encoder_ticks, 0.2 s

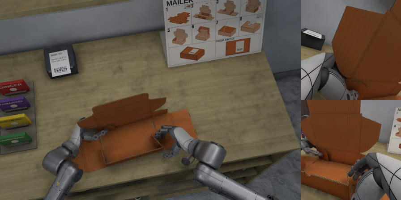R joints 6 51 -36 125 32 -41 59, 514 -180 49, 1 58 -82, 99 12 9, 59, tips 12 13 134, 24 89 135, 7 88 135, -11 89 131. L joints 16 22 -34 98 40 -25 54, 638 20 44, 10 -89 -45, -99 -4 -14, 2, tips 16 -34 133, 24 -52 135, 3 -51 135, -11 -51 129. Torso joints 754. Base. Camera 162 -68 1298, 40 -8 -91, -20 -98 0
2113,2623,1640,3471,2411,1585,2717,59,12,13,134,24,89,135,7,88,135,-11,89,131,2232,2296,1658,3167,2497,1766,2660,2,16,-34,133,24,-52,135,3,-51,135,-11,-51,129,754,0,0,2048

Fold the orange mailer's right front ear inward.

2117,2610,1635,3474,2402,1568,2725,50,13,16,134,24,84,135,7,83,135,-11,84,131,2232,2292,1652,3153,2497,1771,2652,0,19,-62,122,20,-34,127,5,-42,130,-11,-51,129,753,0,0,2048
